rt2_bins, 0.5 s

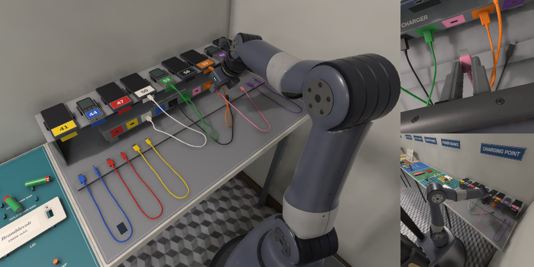R 540 -173 105, 52 -1 -86, -3 -100 0, 15. Base. Camera 59 309 597, 52 -44 -73, -66 -75 -2

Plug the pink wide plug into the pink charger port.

0 173 134 94 128 129 128 255 128 128 128
